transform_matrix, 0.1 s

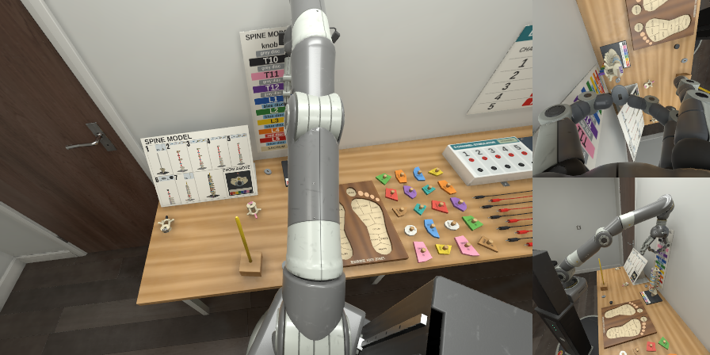R 342 -600 435, -3 7 -100, -30 95 7, 21, tips 0 -25 158, 30 95 177, 0 19 160, -30 95 176. Base. Camera 67 71 858, 35 -53 -77, -88 -47 -8
matrix: -0.955 -0.297 -0.026 0.342 -0.298 0.952 0.067 -0.600 0.005 0.071 -0.997 0.435; gripper: 0.021; thumb: 0.000 -0.025 0.158; index: 0.030 0.095 0.177; middle: 0.000 0.019 0.160; ring: -0.030 0.095 0.176
base: 0.000 0.000 0.000

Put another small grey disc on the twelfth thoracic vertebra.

matrix: -0.949 -0.314 -0.022 0.341 -0.315 0.946 0.078 -0.599 -0.004 0.081 -0.997 0.430; gripper: 0.007; thumb: 0.000 -0.022 0.156; middle: 0.000 0.014 0.158
